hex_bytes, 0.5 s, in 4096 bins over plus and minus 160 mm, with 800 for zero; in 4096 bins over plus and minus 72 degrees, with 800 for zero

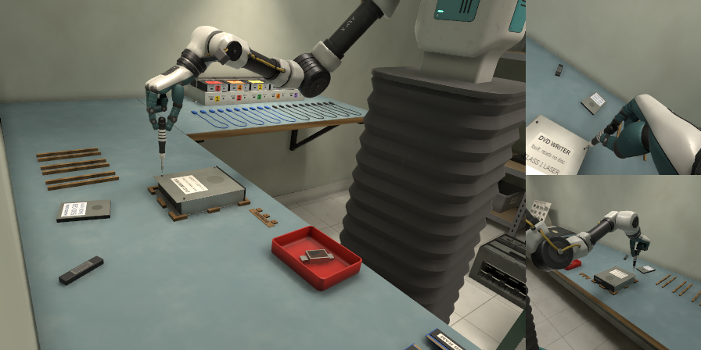R -208 258 843, -6 99 -14, -82 -13 -56, 2, tips 22 36 125, 15 62 125, 6 43 66, -9 41 58, -20 38 54. Base. Camera 1226, 4 40 92, 100 -9 0

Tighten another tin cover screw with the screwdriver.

7E98457FD86588D387FFF800800800800800800800800800800800800800800800800800800
